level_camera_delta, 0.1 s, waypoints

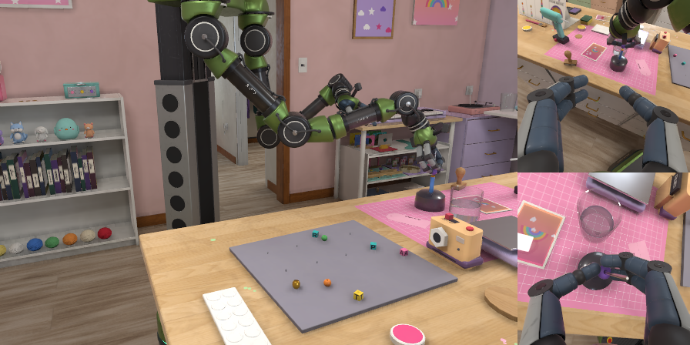R 531 354 1180, 17 81 -56, -75 -26 -61, 5, tips 0 -13 130, 12 5 129, -12 14 131. L 395 241 1457, 57 50 -65, -75 0 -66, 44, tips 0 31 145, 12 -30 146, -12 -30 146. Base. Camera 467, 0 28 96, 100 2 0

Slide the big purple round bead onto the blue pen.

R500506500500500500495t500504497i500501500m500495498 L500500500500500500499t500500500i500500500m500500500 B501500500
